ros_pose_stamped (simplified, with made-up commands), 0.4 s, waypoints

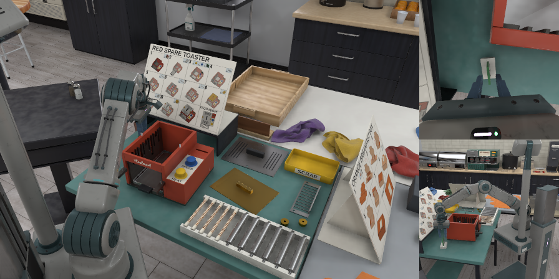R 293 606 94, -1 0 -100, -58 -82 0, 30. Base. Camera 136 -634 913, 28 77 -58, 94 -35 0
pose: {position: {x: 0.2927, y: 0.6060, z: 0.0942}, orientation: {x: 0.953, y: -0.302, z: -0.004, w: 0.001}}
gripper: {position: 0.0299}
base: {forward: 0.0000, left: 0.0000, turn_left: 0.000}

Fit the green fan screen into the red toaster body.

pose: {position: {x: 0.2927, y: 0.6070, z: 0.0615}, orientation: {x: 0.956, y: -0.292, z: -0.002, w: -0.003}}
